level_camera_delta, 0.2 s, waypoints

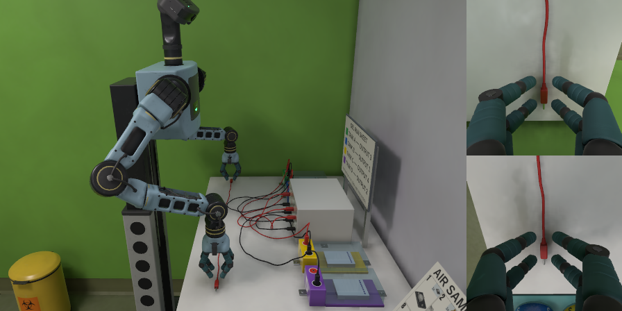R -68 720 934, 0 100 0, 100 0 -4, 20, tips 19 -18 131, 19 18 131, -19 18 131, -19 -18 131. L -30 720 1670, -1 100 1, -100 -1 5, 20, tips 18 18 131, 19 -18 131, -19 -18 131, -19 18 131. Base. Camera 763, -1 34 94, 100 2 0

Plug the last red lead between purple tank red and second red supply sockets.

R500521502500501500501i500501500m500501500r500500500 L500521499500500500501t500501500i500499500m500499500r500500500 B500500500
